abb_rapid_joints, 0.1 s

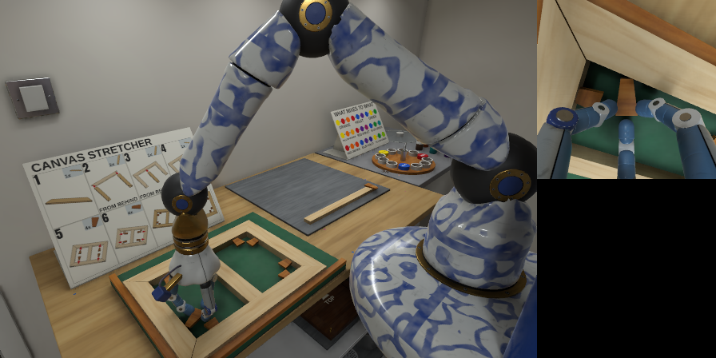R joints -36 47 10 102 -14 32 59, 398 329 832, 0 1 -100, 100 -8 0, 19, tips 0 -20 147, 17 10 147, -11 6 144. Torso joints 571. Base. Camera -52 533 1325, 69 -59 -42, -66 -75 -2
MoveAbsJ [-36.4,46.6,10.1,101.9,-13.6,32.3,59.5], vmax, fine, tool0;
g_MoveTo 19.0;
Set_thumb [0.0,-19.8,146.5];
Set_index [16.8,10.4,146.6];
Set_middle [-11.2,6.4,144.4];
Set_torso [571.3];
Set_base [0.0,0.0,0.0];

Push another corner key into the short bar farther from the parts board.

MoveAbsJ [-39.2,46.8,7.8,100.8,-13.8,34.0,62.9], vmax, fine, tool0;
g_MoveTo 4.0;
Set_thumb [0.0,-16.5,145.4];
Set_index [13.2,5.5,144.6];
Set_middle [-11.0,6.3,144.3];
Set_base [0.1,0.0,0.0];
